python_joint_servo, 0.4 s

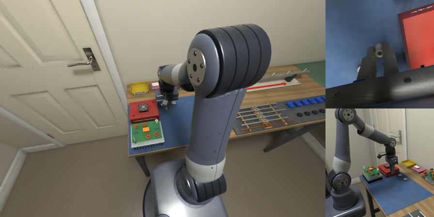R joints -7 23 101 0 56 6, 436 49 70, 0 0 -100, -2 100 0, 13. Torso joints 408. Base. Camera 14 141 624, 60 -10 -80, -17 -99 0
arm.servo_j([-0.129, 0.410, 1.759, 0.001, 0.972, 0.112])
arm.gripper.move(0.013)
torso.move(0.408)
base.move(0.000, 0.000, 0.000)

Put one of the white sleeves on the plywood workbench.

arm.servo_j([-0.102, 0.525, 1.778, -0.005, 0.833, 0.089])
arm.gripper.move(0.009)
